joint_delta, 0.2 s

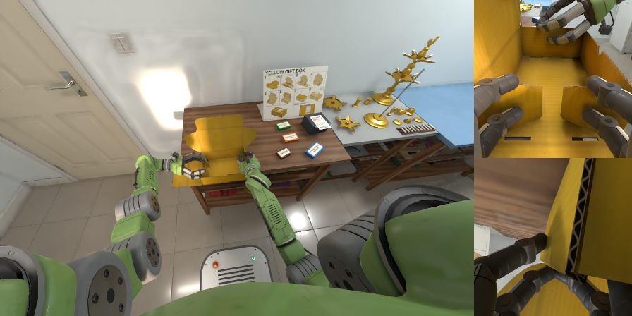R joints -16 -29 34 98 -3 -54 -70, 557 -117 852, 85 2 -52, -15 96 -22, 6, tips 18 -11 146, 18 11 143, -18 6 148, -18 -4 147. L joints 17 23 27 21 118 -129 24, 546 101 839, -2 -97 -22, -100 2 0, 64, tips 19 39 147, 18 -41 146, -18 -39 146, -18 39 146. Torso joints 676. Base. Head -8 55. Camera 100 -9 1512, 57 -8 -82, -14 -99 0

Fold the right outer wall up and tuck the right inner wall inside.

R501500508500516475501494t500505498i500503501m500488495r500510495 L499501498500497502499499t500500500i500502500m500499500r500501500 T499 B500500500
